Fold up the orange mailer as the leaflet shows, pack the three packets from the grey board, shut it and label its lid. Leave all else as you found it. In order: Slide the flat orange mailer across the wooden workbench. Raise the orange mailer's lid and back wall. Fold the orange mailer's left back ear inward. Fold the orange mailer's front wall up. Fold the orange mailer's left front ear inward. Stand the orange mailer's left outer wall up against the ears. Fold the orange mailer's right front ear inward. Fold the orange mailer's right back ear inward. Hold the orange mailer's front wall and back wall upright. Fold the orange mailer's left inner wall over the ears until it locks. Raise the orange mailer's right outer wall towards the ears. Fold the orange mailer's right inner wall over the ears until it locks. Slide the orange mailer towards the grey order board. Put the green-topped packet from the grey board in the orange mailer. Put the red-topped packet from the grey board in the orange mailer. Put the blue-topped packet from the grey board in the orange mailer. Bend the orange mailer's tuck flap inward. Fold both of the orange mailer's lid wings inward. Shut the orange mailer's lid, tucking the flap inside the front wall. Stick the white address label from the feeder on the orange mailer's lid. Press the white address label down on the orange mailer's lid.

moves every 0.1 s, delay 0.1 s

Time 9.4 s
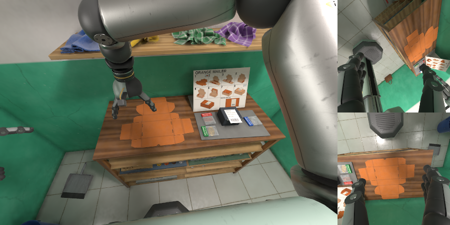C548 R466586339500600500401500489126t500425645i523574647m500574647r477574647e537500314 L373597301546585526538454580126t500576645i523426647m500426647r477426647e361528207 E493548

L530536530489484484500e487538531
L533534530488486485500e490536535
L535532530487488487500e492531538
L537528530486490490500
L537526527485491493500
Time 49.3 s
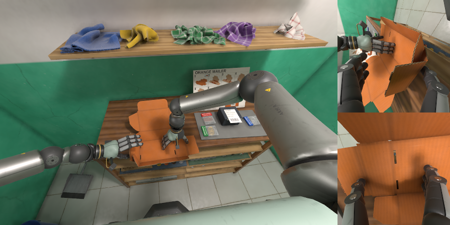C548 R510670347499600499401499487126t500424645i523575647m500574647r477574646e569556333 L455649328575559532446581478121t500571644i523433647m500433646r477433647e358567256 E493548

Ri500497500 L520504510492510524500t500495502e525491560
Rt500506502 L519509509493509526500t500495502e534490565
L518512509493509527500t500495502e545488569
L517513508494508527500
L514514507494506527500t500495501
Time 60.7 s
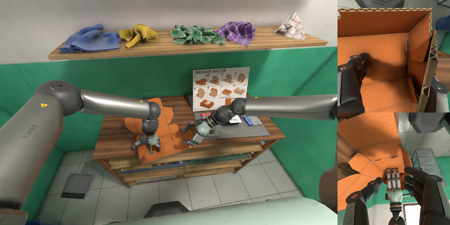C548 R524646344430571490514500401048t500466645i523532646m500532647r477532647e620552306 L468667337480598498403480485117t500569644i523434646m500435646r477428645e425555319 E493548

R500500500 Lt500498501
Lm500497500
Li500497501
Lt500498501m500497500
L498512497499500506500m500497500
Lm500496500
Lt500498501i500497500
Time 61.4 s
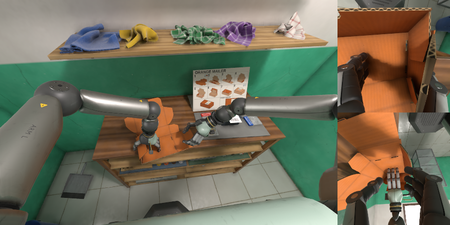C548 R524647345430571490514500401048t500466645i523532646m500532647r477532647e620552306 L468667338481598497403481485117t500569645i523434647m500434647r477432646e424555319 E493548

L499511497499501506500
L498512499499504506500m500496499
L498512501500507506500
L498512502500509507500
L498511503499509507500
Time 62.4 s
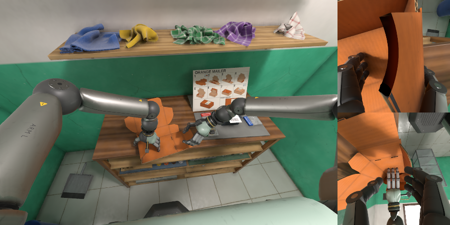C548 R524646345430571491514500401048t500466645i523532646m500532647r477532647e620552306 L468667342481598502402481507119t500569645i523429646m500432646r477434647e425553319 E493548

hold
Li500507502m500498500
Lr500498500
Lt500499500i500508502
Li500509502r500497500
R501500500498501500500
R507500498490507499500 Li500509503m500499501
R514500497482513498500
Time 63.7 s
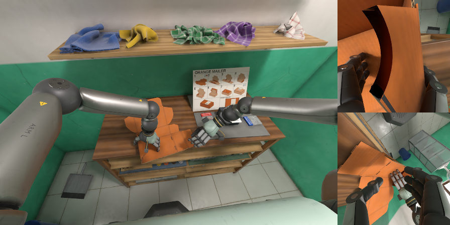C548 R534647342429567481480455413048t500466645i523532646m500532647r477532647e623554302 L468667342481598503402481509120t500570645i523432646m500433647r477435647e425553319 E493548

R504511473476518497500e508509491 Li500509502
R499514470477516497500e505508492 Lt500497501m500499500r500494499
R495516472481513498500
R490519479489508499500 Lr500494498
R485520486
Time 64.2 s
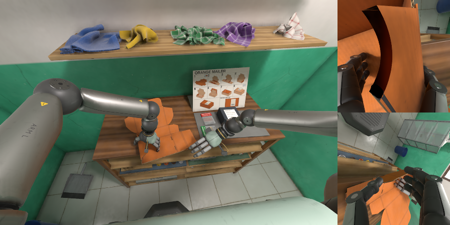C548 R535655328425562476456427447048t500466645i523532646m500532647r477532647e627560297 L468668342481598503402481509119t500569645i523433647m500432647r477434647e425553320 E493548

R479514496499501500500 Lt500497501r500493498
R477505505 Lm500499500
R481498512 Lm500499500r500502500
R486494514 Li500506502r500504501
R490493514 Lt500497500r500504501
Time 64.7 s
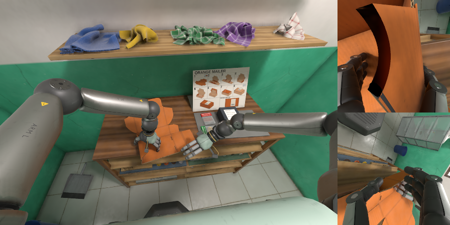C548 R525659329425562476455426450048t500466645i523532646m500532647r477532647e622565302 L468668342481598502402481509118t500569645i523434647m500433647r477430646e425553319 E493548

R490493513
R488493511
R488494509 Li500505502r500502500
R492497505t500501500 Lm500499500
R497499502 Lr500502501
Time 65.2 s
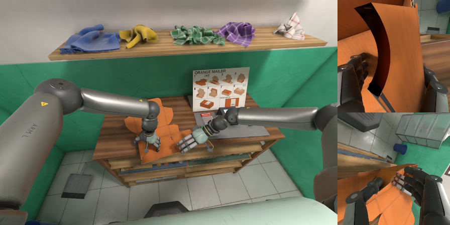C548 R519655334425562476455426450049t500465645i523532646m500532647r477532647e618564306 L468668342481598502402481509117t500567645i523434647m500433646r477432646e425553319 E493548

Lt500499501
hold
Li500504502
Rt500502500 Lt500499500
hold
R498500500
Lt500499501i500503502
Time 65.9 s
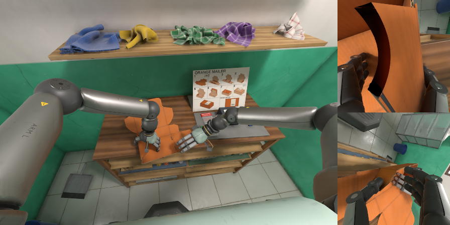C548 R519655335425562476455426450048t500466645i523532646m500532647r477532647e618564307 L468668342481598502402481509118t500568645i523434647m500433647r477433647e425553319 E493548

hold
hold
R488497502 L497512498t500499501
R477495504e487499513
R472495501e485500514 Lr500501500
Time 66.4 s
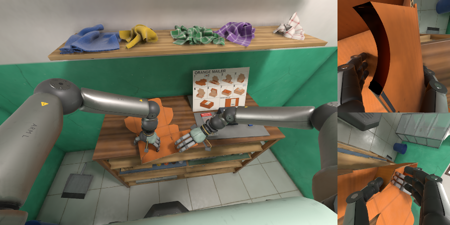C548 R516654336425561477455426450048t500466645i523532646m500532647r477532647e617565308 L468668342481598502402481509119t500569645i523434647m500433647r477433647e425553319 E493548

R474497497 Li500502501m500500501
R480499495 Lm500501500
R488499495501499500500 Lt500498500m500501500
R503492503504497500500
R517484512507495500500 Lt500497500
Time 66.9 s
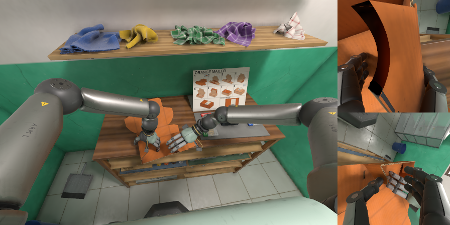C548 R506653334425562476456427448048t500466645i523532646m500532647r477532647e612565312 L468668342481598501402481510119t500569645i523434647m500432646r477433646e426553319 E493548

R524483521508493500500
R526487528509492501500
R522494537509492502500t500499500 Li500501502
R518500543508493502500
R516504545508493502500 Lt500499501m500501501
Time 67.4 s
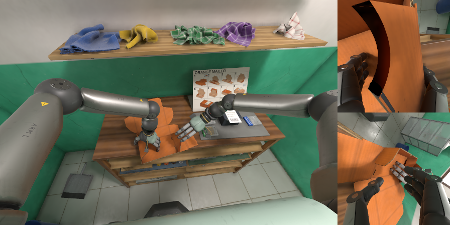C548 R519647350427564477466436431047t500467645i523532646m500532647r477532647e613558312 L468668342481598501402481510117t500568645i523434647m500433646r477433646e425553319 E493548

R514505544508493502500 Li500501501r500502501
R508510542506495502500 Lt500500501
R500517537504497501500
R491524532 Lt500499500
R486526526501500500500 Lm500500499
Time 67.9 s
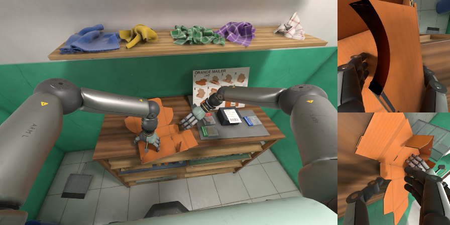C548 R523653372427564477475443422048t500466645i523532646m500532647r477532647e599561322 L468668342481598501402481510119t500569645i523433647m500433647r477433647e425553319 E493548

R484521516
R483513504 Lr500501500
R481507493 Li500501500
R480503485
R487497482 Lm500500501r500501501
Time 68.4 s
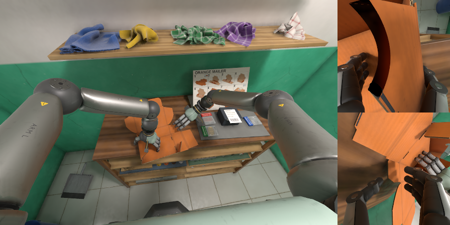C548 R514661376427564477475443421048t500466645i523532646m500532647r477532647e586569326 L468668342481598501402481510118t500569645i523433647m500433646r477433646e426553319 E493548

R495493482
R500492483e515490497 Li500501501
R500493484e513491496
R498493485t500501500
R496494486
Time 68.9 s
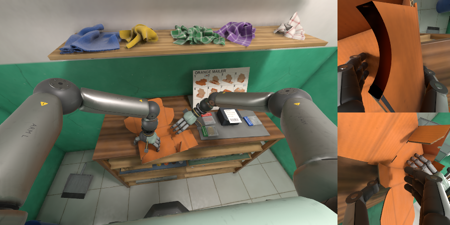C548 R512658367427565477474444421049t500465645i523532646m500532647r477532647e594565324 L468668342481598502402481510118t500569645i523433646m500433646r477433647e425553319 E493548

R497496491 Li500501501
Rt500502500
hold
R499500499
Rt500503500
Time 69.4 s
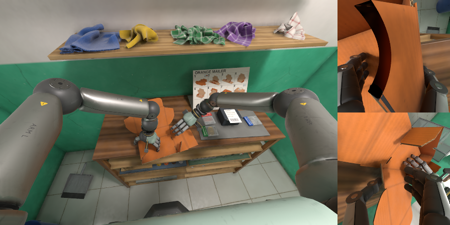C548 R511656364427565477475444421049t500465645i523532646m500532647r477532647e597564322 L468668342481598502402481510118t500569645i523433647m500433647r477433647e425553319 E493548

Li500501501
Lt500499501
hold
hold
R492497491
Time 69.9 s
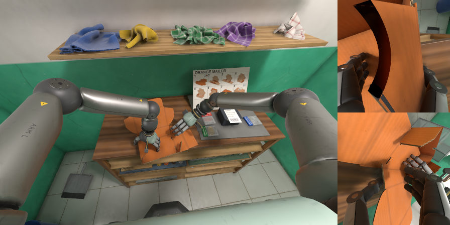C548 R511656364427564477475444421047t500467645i523532646m500532647r477532647e597564322 L468668342481598502402481510119t500569645i523433647m500433647r477433647e425553319 E493548

R483494483
R478494483
R477497486
R481498491500499500500 Lr500501500
R490497496502497500500t500501499 Lt500497500
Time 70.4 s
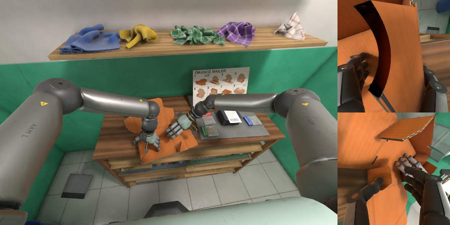C548 R501654356427565477475444421047t500467645i523532646m500532647r477532647e597564322 L468668342481598502402481510119t500569645i523433647m500433647r477433647e425553319 E493548

R509489498508493501500
R526482497513489502500 Lm500501500
R533482498517485503500
R530488499520481504500t500499500 Lt500499501
R526494500522478504500
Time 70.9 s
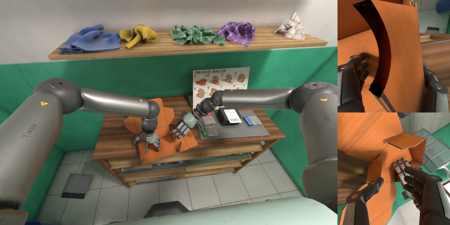C548 R511647355430567478493463407046t500468644i523532646m500532647r477532647e603557320 L468668342481598502402481510117t500568645i523433647m500433646r477433646e425553319 E493548

R523498501522477504500
R520500502520480504500t500499501
R516500501517484504500 Lm500501501r500501501
R509500500510490502500
R502500500503496500500
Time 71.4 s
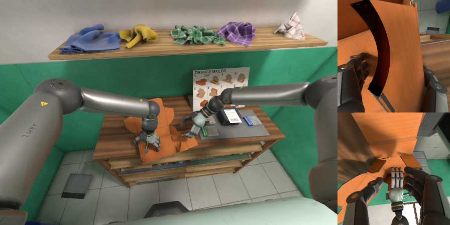C548 R522647355432571479529499404048t500466645i523532646m500532647r477532647e608550317 L468668342481598502402481510118t500569645i523433647m500433646r477433646e426553319 E493548

L497512498501500506500
hold
L498512498
L498512497501499507500t500500501i500499501m500499501r500499501
L498512495500494506500i500498501
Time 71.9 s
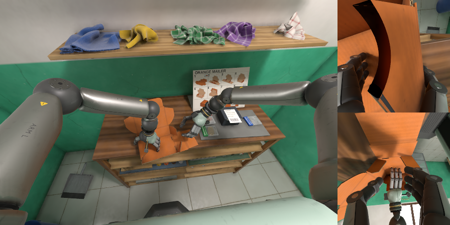C548 R522647355433571478531500405048t500466645i523532646m500532647r477532647e607549317 L468668342481598502402481510118t500569645i523433647m500433647r477433647e425553319 E493548

L498512492500489506500r500499500
L499512491500487507500t500499500i500497500m500498500r500499500
L499511491500486507500t500499500
L500512491501486507500t500500499i500495499
L499511491501487507500i500494498m500499499
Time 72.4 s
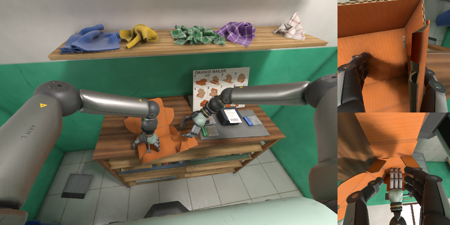C548 R522647355433571478531500405048t500466645i523532646m500532647r477532647e607549317 L468667339481598497402481491121t500570645i523435648m500431647r477430647e424555319 E493548

L499511494500491507500t500501500i500492498r500501500
R500500500 Li500491498
Li500490498
Li500488497r500502500
Li500487497
Li500486496m500501500r500502500
Rt500499500m500501500r500501500 Li500486496
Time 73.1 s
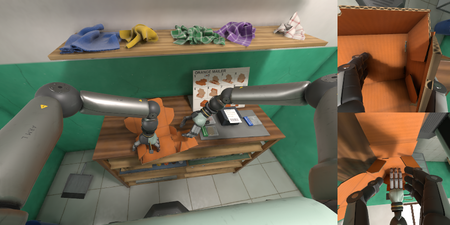C548 R522647355433571478531500405048t500466645i523532646m500532647r477532647e607549317 L468667337481598495404480482123t500571645i523436648m500430646r477431646e424556319 E493548

Rt500489502i500511502m500511502r500511502 Lt500499500i500485495
Rt500465499i500532500m500533500r500533500 Li500484495
Rt500447491i500554492m500553492r500553492 Li500484495r500501501
Rt500441479i500554485m500553486r500557483 Li500483495
Ri500542481m500542481r500539483 Li500482495
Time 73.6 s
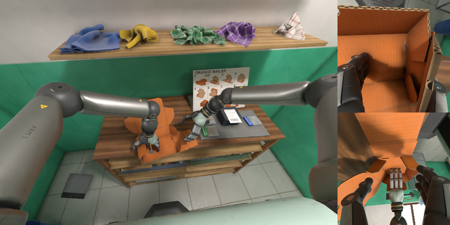C548 R522647355433571478531500405120t500432645i523570646m500570646r477569646e608549317 L468667337480598495404480482121t500570645i523435647m500431646r477431646e424556319 E493548

Rt500474483i500523485m500524485r500523485 Li500482494
Rt500490492r500510492 Li500482494r500502501
Rt500493494i500505496 Li500481493
Rt500496496
R499505499i500503498 Li500480492
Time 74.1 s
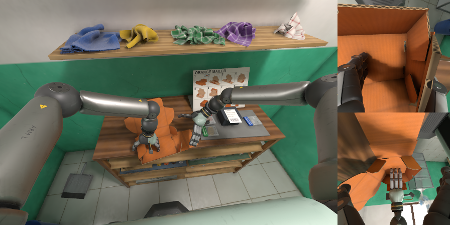C548 R522647355433571478531500405126t500399626i523600630m500601629r477600630e608549317 L468667337480598495404480482121t500570645i523434648m500431646r477430647e424556319 E493548

R494517498501498501500
R491528497502497501500 Li500481492r500503500
R489533496502496501500 L498511498i500506502
R488535496502496500500 Li500514505m500499500r500499500
R488534496502496500500 Li500515506
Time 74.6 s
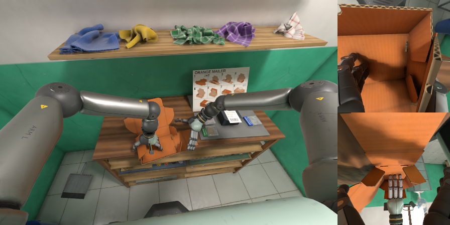C548 R518659354433571476536503407126t500398625i523602628m500601629r477601630e602556320 L468667337480598497404480481121t500571644i523419642m500432646r477433646e424556319 E493548

R487531495502497500500
R484523495 Lm500498501r500498501
R482516494501499500500 Lt500499501
R481510494 Li500504501r500497500
R483506495
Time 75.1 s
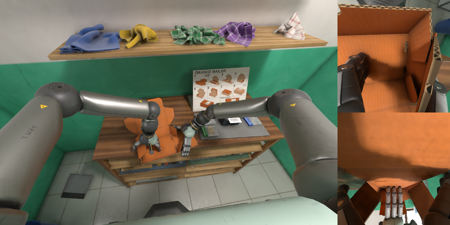C548 R510673351434571475540505409126t500398625i523602629m500601629r477601630e594566324 L468667337480598497404480481122t500571645i523430646m500431647r477433647e424556319 E493548

R491503497 Li500501501
Lm500499500
Rr500502499
Lt500498501r500497499
R499498500t500502502m500497502r500499500
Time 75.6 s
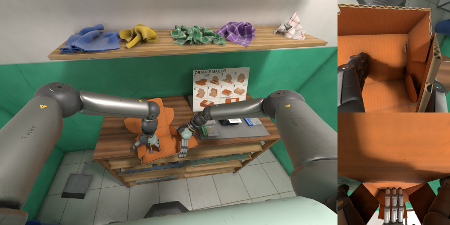C548 R507674350434571475540505409126t500398625i523603628m500601629r477603628e591568325 L468667337481598497404480481123t500571645i523431647m500431647r477432647e424556319 E493548

R500495500t500506506m500493504r500499501
R500491500499501500500t500509508m500489506 Li500500499r500497499
R499489500t500512510m500488508 Lm500499499
R499489500t500513510m500488508 Lt500498500r500496499
R498489500t500512509m500488508
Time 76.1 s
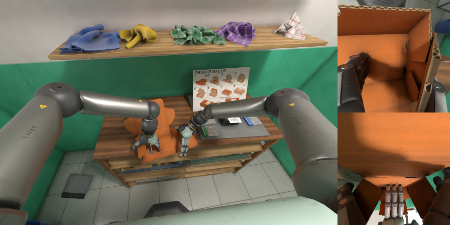C548 R507670350434571475539504408126t500406632i523603628m500590636r477604628e593566324 L468667337480598497404480481122t500571645i523431646m500431647r477432647e424556319 E493548

R498489500499500500500t500512508m500488508
R497489499t500499499m500489506 Li500500501m500499500
R497489499499500499500t500503501i500497502m500499500r500496503 Lr500495499
Rt500509504i500494505m500495501r500493505 Li500499501
Rt500520509i500491507m500492503r500491507
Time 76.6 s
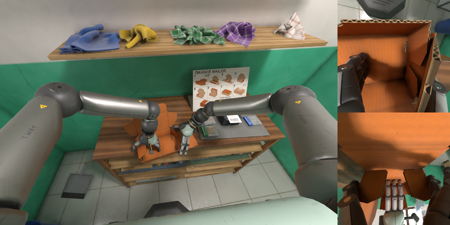C548 R507666350434571474539503408126t500413638i523601629m500583642r477601630e594563324 L468667337480598497404480481121t500570645i523431646m500431646r477432647e424556319 E493548

R498499500499500500500t500518508m500490504r500493505
R498499500t500523509i500484508m500479509r500484508
R498500500498500499500i500486507m500478509r500485507 Lm500501500
Ri500488505m500478508r500487505 Lt500501500r500494498
Rt500516505i500490505m500477506r500490505
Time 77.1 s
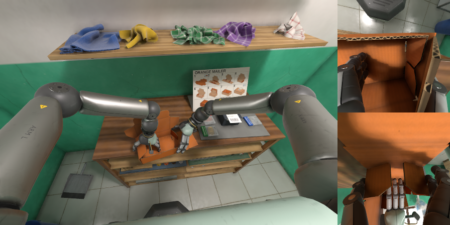C548 R507665351435571474539501408126t500430646i523584640m500578645r477583640e594562324 L468667337481598496404480481121t500570645i523431647m500431646r477432647e424556319 E493548

Rt500516505m500475506r500492504
Ri500494503
R497501498t500519503i500494503m500473505r500492504
hold
hold
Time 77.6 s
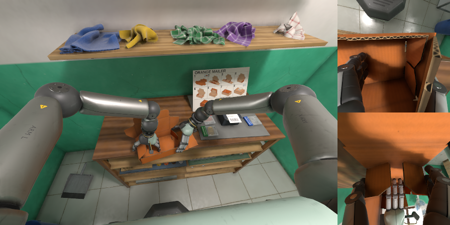C548 R507665351435571474539501408126t500430646i523574645m500576645r477579642e594562324 L468667337481598496404480481122t500571645i523431647m500431646r477432647e424556319 E493548

hold
Rt500518504r500491504 Lt500499500r500493498
R496500498499503499500
R494500498499505500500t500517504
R493500497499505500500
R492500497499506499500t500515504i500501500r500490505 Lr500496499
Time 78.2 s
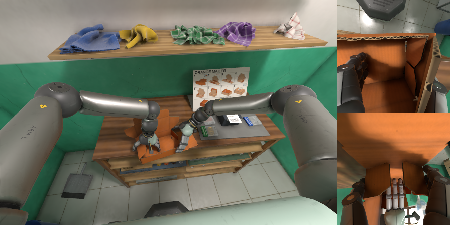C548 R507665351434571474537501407126t500429645i523572646m500576644r477579642e595563324 L468667337481598496404480481121t500571645i523432647m500431646r477430646e424556319 E493548

R491500497499507499500 Lt500499501i500498500r500503501
R490501496500508499500 Li500497500r500505502
R490501497500507499500t500515504r500486506
R491501497500506500500 Lr500503501
R492501498i500498500m500475506 Lt500498501m500499501r500504501
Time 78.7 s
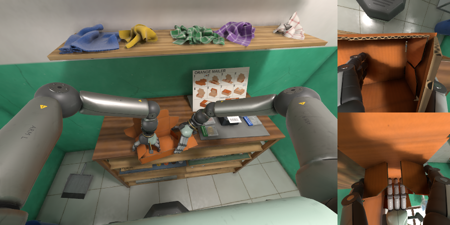C548 R506665350433571478531500405126t500428645i523574645m500575644r477580642e596563323 L467667337481598496404480481122t500572645i523432647m500432646r477428646e423556319 E493548

R494501499i500496501r500488505 Li500496500
Lt500497501i500496499r500504501
Li500496499m500499500r500503501
hold
Rt500515504i500495502m500477506r500489505 Li500496499
L498508496500498503500
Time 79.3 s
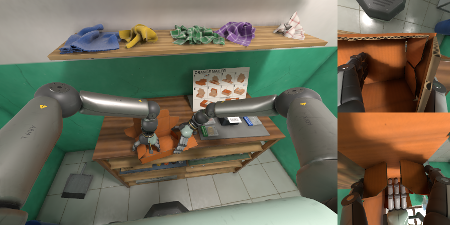C548 R506665350432571479530500404126t500428645i523574645m500575644r477579642e597564322 L467667337481598496404480481122t500571645i523432647m500431647r477431647e423556319 E493548

L498500493502495495500
L499491490503493488500i500495499r500501500
R496501499501502499500t500515504i500494502m500478506 L498482489505493483500i500501500r500499500
R498501498i500495502r500490504 L496481490506495481500
Rt500515505m500480506r500491504 L491485491507497477500t500501500m500501500
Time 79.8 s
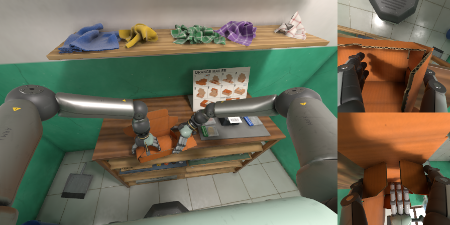C548 R505665349432571479529500404126t500426644i523572646m500574644r477578643e597564321 L468664333499600500404499473122t500570645i523428646m500430647r477432647e407555312 E493548

Ri500497501m500481505r500492503 L486489492508498473500i500502500e426507448
L482491491510498471500i500501500
L481491490511497471500
Rt500513505i500501500m500487504r500497502 L481493490510496473500
Rt500510504i500504499m500489504r500501500 L483495486509496477500
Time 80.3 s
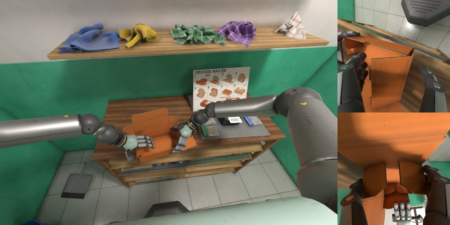C548 R505664349432571480528500404126t500425644i523571646m500573645r477577644e598563321 L462657329546588516417548471122t500571645i523431647m500431647r477431647e370560283 E493548

Rt500509503i500506498m500490503r500503499 L489497475507495484500
Rt500512504m500485504r500498501 L494498464505495489500
Rt500519505i500499500m500480505r500492503 L497498455504495491500
Rt500522505i500496501m500478505r500489504 L496500452504495492500
Rt500524505i500493503m500476505r500487505 L493502455504495492500
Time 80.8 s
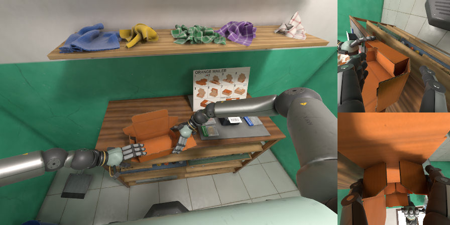C548 R505664349432571480528500404126t500426644i523576645m500574645r477579643e598564321 L456655314567568530438573472122t500571645i523431647m500431647r477431647e357564253 E493548

Rm500475505r500489505 L486506465504496492500
Rt500521504i500497501m500479504r500490504 L475513477504498493500
Rt500515504i500501499m500483504r500494503 L467519486503500494500
Rt500517504m500481504r500493503 L466519490503500494500
Rt500516504m500483504 L475514493502500495500
